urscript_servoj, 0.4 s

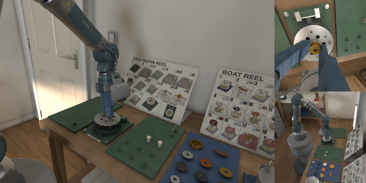R joints 58 10 121 -9 52 -151, 219 -365 88, -14 -2 -99, -98 -15 14, 26. Torso joints 75. Base. Camera -368 -244 431, 86 -35 -37, -35 -93 7
servoj([1.0157, 0.1831, 2.1102, -0.1646, 0.9062, -2.6375])
rq_move(181)
set_torso([0.075])
set_base([0.000, 0.000, 0.0000])

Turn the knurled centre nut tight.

servoj([1.0257, 0.2003, 2.0874, -0.1170, 0.9598, -2.2326])
rq_move(198)
set_base([0.000, 0.000, 0.0001])
